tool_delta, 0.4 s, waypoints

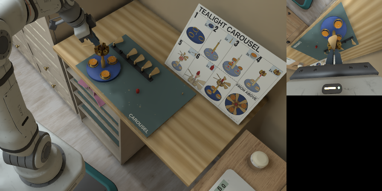R -133 745 693, 41 91 10, -24 0 97, 5. Camera 938, 6 85 52, 100 -7 0

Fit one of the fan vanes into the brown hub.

R505501509500500499495
